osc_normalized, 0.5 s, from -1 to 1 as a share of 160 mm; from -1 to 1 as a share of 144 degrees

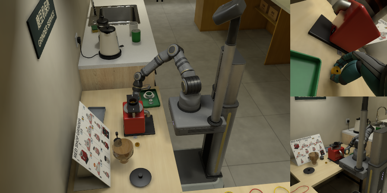R 393 -177 13, 0 -1 -100, 47 88 -1, 20, tips 13 23 104, 21 55 105, 6 56 106. Base. Camera 433 1270 1252, -6 -78 -62, -100 8 -1

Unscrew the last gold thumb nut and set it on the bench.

[-0.003, -0.002, 0.005, 0.000, 0.000, 0.000, 0.38, -0.015, -0.141, 0.043, 0.008, 0.067, 0.015, 0.005, 0.092, 0.031, 0.000, 0.000, 0.000]
